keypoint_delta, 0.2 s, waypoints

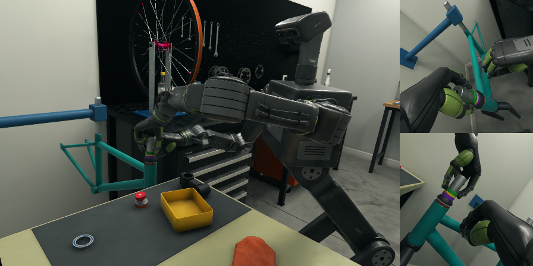R -156 397 983, -61 69 -38, -60 -72 -36, 0, tips 15 41 123, 21 51 125, 4 50 125, -12 51 122, -28 53 109. L -154 336 895, -1 100 0, 85 1 -53, 30, tips 14 -22 125, 24 -68 126, 6 -67 126, -10 -40 66, -21 -39 60. Base. Camera 414, 2 28 96, 100 -6 0

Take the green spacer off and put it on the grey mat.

R500500500t500502500i500497499m500499500r500500500l500501500 L500501500489499507512499493t502491497i499500498m500499498r500500497l501500497 B500500500
